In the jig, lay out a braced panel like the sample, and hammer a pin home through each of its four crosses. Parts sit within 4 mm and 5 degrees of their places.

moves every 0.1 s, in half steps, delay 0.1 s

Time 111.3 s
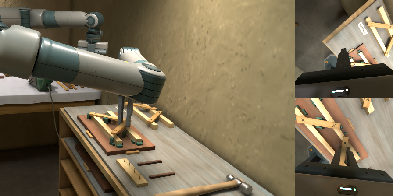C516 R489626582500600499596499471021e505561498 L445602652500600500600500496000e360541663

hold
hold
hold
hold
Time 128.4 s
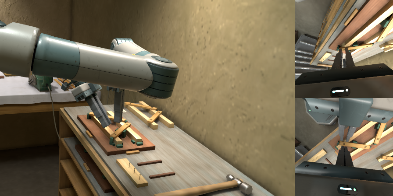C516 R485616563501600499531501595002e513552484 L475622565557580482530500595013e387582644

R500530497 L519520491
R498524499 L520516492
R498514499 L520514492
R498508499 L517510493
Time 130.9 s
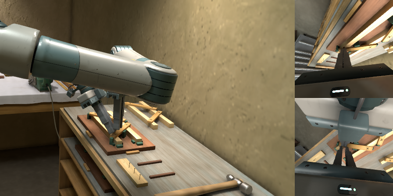C516 R485622563501600499531501595012e512556483 L481627563557580482530501595000e390584641

R500496497
R500492497
R497488498500500503500
R494484498502500504500
R494486498
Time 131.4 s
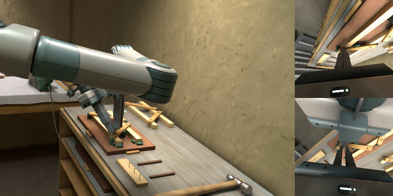C516 R485621562501600499531501595012e512555483 L481627563557580482530500595000e390584641

hold
hold
hold
R498498499499500502488
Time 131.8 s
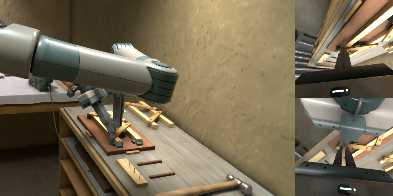C516 R484620562500600500531500595012e512555482 L481627563557580482530500595000e390584641

hold
hold
hold
R498500499
R497504498
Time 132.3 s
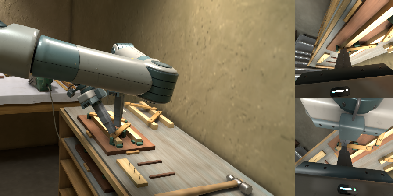C516 R484620563499600499531501595000e512555483 L481627563557580482530500595000e390584641

R497508498
R498512496
R500512497
R500510497
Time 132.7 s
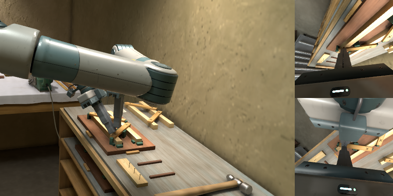C516 R484621562499600499531501595000e512555483 L481627563557580482530500595000e390584641

hold
R500506497
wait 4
R498510496
R498514496
R498520496
R499524494 L498498499
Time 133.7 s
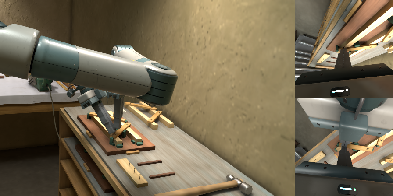C516 R484622562499600500531501595000e512556482 L481627563557580482530500595000e390584641

R499528494
R497532493 L498498499
hold
hold
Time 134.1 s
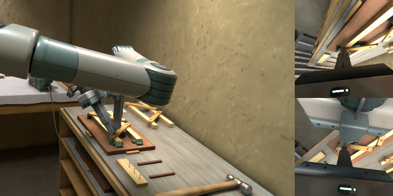C516 R484622562499600500531500595000e512556482 L481627563557580482530500595000e390584641

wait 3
R499532494
R500536493 L498500499
R500540493498500499500
R500544493
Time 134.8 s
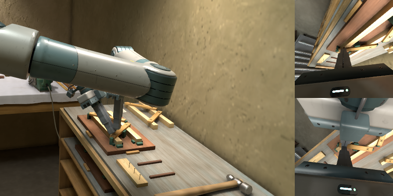C516 R484622562499600500531500595000e512557482 L481627563557580482530500595000e390585641

R500548493
R501550491 L498502499
Re497518498
hold
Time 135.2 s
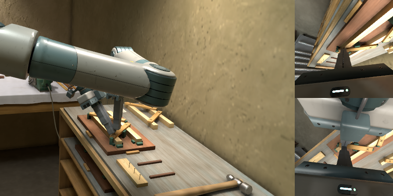C516 R484623562499600501530499595000e512557482 L481628563557580482530500595000e390585641

hold
hold
hold
R500542493
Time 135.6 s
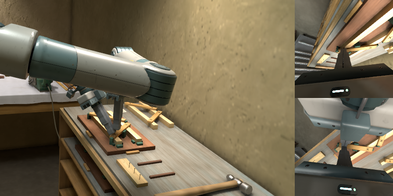C516 R484623562499600501530499595000e512556481 L481628563557580482530500595000e390585641

R500538493 L500496500
R501528496
R501516496
R501500498
R500482500 L498498499501500498516
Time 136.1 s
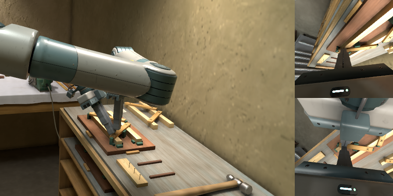C516 R484623562499600501530500595000e512556482 L481628563557580482530500595000e390585641

R500460500 L498498499
R498440499
R497438498
R497452498
